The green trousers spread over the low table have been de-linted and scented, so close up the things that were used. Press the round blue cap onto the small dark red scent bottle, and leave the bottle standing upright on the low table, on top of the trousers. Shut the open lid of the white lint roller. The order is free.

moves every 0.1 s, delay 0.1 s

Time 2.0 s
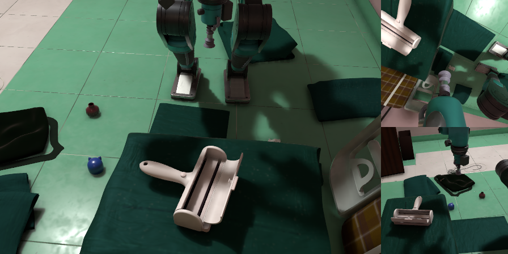C545 R509596414499600495450504587040e442557431

hold
R500502500e501510503
R500506500e504524507
R500509500e506530508
R500508500e506526508
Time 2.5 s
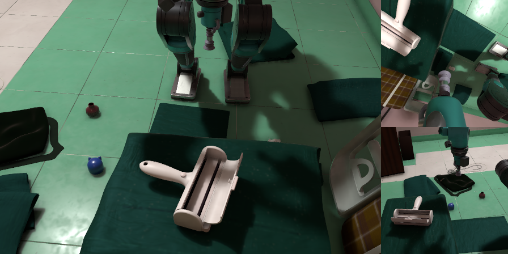C545 R509598414499600495450504587040e443565433

Re504516507
hold
hold
hold
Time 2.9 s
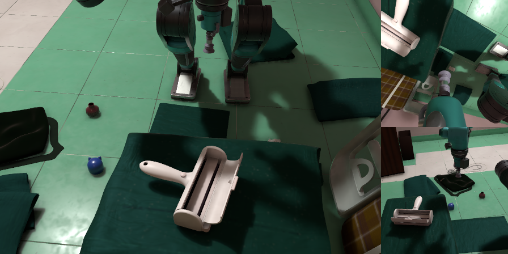C545 R509599414499600495450504587040e444569435

hold
R493506501497500500500e490498502
R485514502494500500500e479495506
R476523504490500500500e470499515
R470530505487500500500e464505525
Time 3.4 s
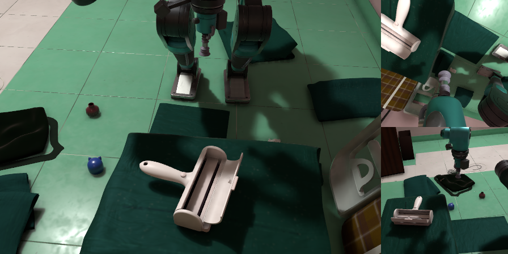C545 R505603414499599488450509586040e436569439

R465534506485500499500e462505531
R464535506485500499500
R464535506486500500500
R463536506486500500500
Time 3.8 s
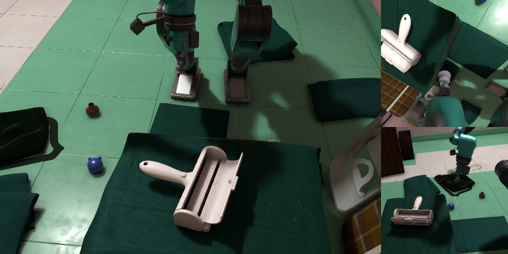C545 R488621417499593464450530581040e421571453

R463536506488500500500
R464536506492500501500
R464536505495500501500
R464537506497500501500
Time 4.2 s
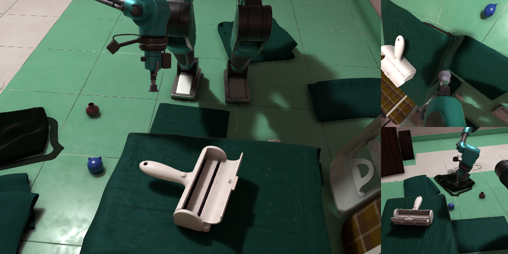C545 R474635419499588453450540577040e411570467

R465536506499500501500
R465537506502501502500
R465537505506501502500
R465537506508500502500e500499499
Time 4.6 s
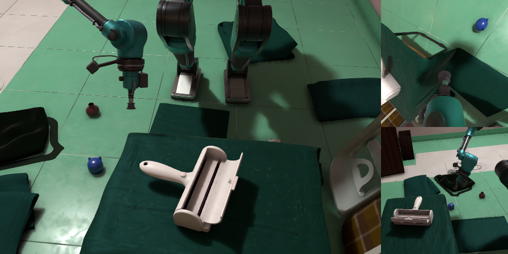C545 R458651422496589454450538577040e409570473

R466537506510501502500e503501494
R466537505511501503500e506504492
R466537505511501503500e509507491
R467536505511501502500e512509489
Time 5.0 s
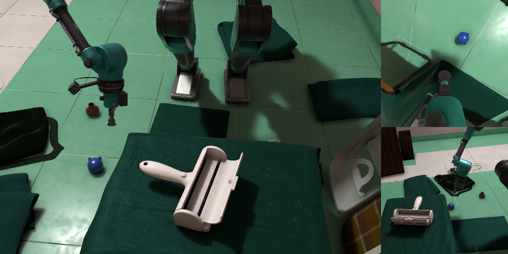C545 R443668425493594468449524583040e412572470

R471531505510501502500
R477524504508500502500
R485515502505500501500
R492508501502500501500
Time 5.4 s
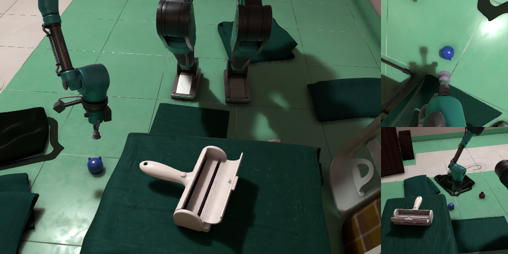C545 R431681426490598481449512585040e417576466

hold
hold
hold
R499510498501501500500
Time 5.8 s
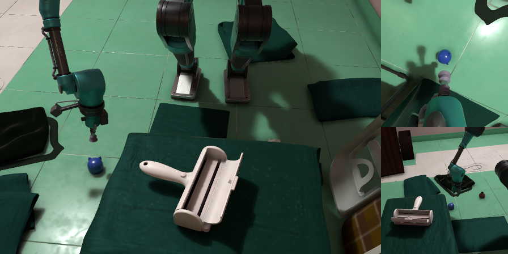C545 R430682427489598482449511585040e417577466

R498520495
R498524494501500499500
R498524494
R498520495
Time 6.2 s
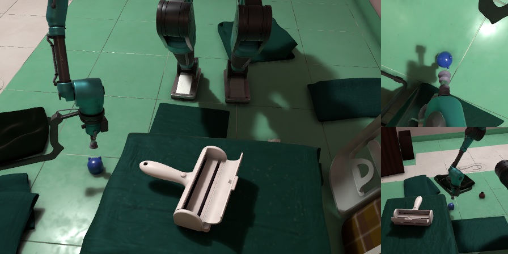C545 R429692424490598483450510586040e427585465

R498514497500500500500
R498508499e512507498
Re504500494
hold
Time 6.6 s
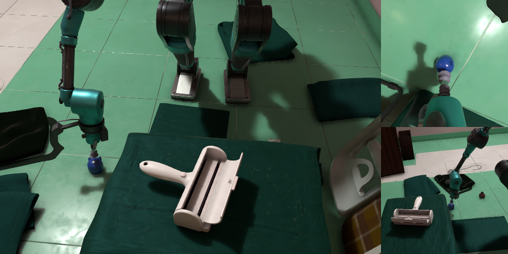C545 R428696423490598484450509586040e433589464

Re500496494
hold
Re499496494
R501500501
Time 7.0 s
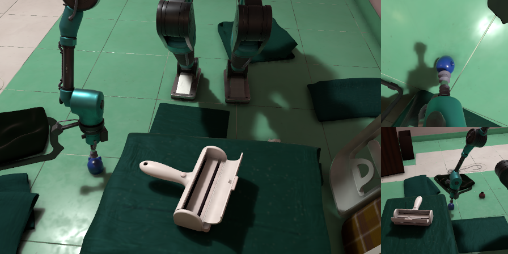C545 R428695423490598483450510586040e433588462

Re500497494
hold
R501502498500499500460
R500507497
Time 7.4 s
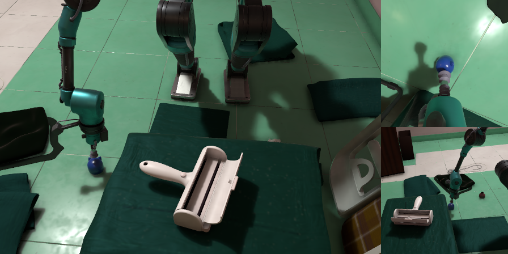C545 R428695423490598483450510586040e434587461

R497513501502501500500e523519512
R496514504e532523516
R499507497499500500500e531520516
R501502496498500500500e517510509
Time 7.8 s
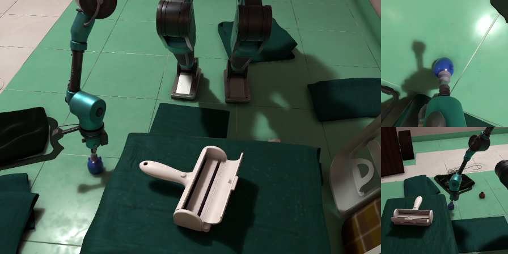C545 R427700423490598486450508586000e445596467

hold
hold
hold
hold
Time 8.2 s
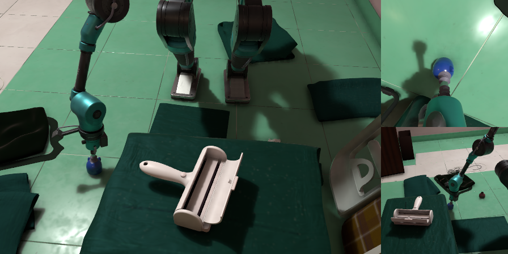C545 R428700423490598484450509586000e447597467

Re496497498
hold
R501495501500500500500
R503486502
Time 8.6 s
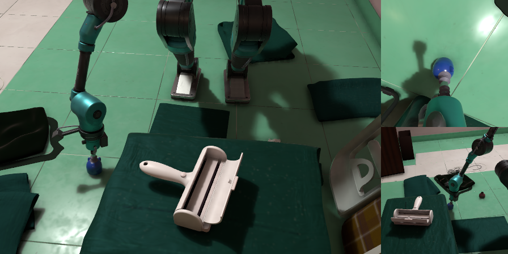C545 R428700423490598484450509586000e441593464

R503479504
R500479511
R499480515502500499500
R499480517503500498500
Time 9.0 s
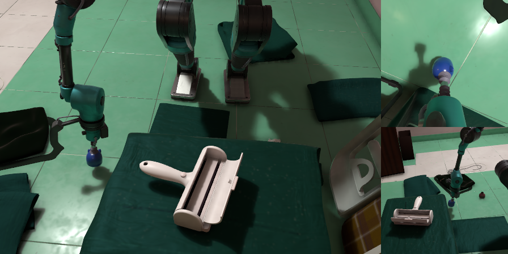C545 R429691426491598484449509586000e430578452

R496480523503501498500
R494481532504501499500e481476496
R493482538505500499500e472480512
R492483542504500498500e464485529
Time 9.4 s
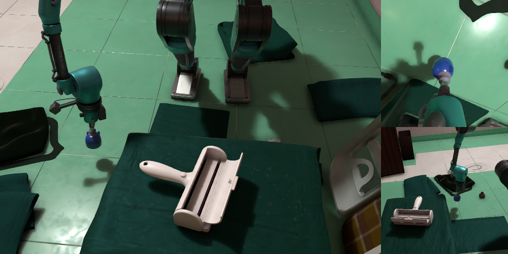C545 R426683439493599490450506586000e420569452

R492486546504501497500e465489538
R492491547505500497500e471493541
R492495547505500497500e479496537
R492498544504500497500e486497528
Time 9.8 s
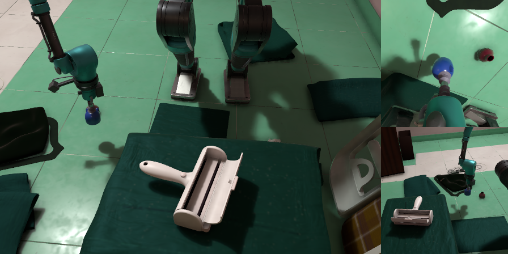C545 R423679460497600496450502587000e408565469

R493499536503500498500
R495500524503500499500
R497500514502500499500
R499500507
